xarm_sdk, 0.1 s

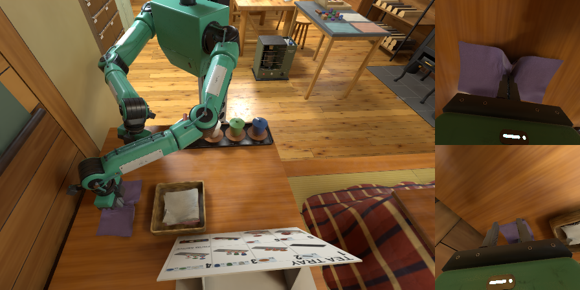R 621 233 95, 27 -4 -96, -38 91 -15, 40. L 776 321 22, -1 0 -100, -73 -68 1, 2. Base. Camera 788 784 725, -51 -40 -76, -64 76 2
right.set_servo_cartesian([620.9, 232.9, 95.2, -171.4, 13.6, -155.2])
right.set_gripper_position(307)
left.set_servo_cartesian([775.9, 321.0, 22.3, 179.7, 0.3, -46.9])
left.set_gripper_position(19)
base.move(0.0, 0.0, 0.0)

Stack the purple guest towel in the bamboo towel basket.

right.set_servo_cartesian([620.5, 232.7, 95.7, -171.4, 13.6, -155.2])
left.set_servo_cartesian([775.3, 322.6, 44.8, 179.6, 0.3, -48.4])
left.set_gripper_position(0)
base.move(0.2, -0.1, 0.0)
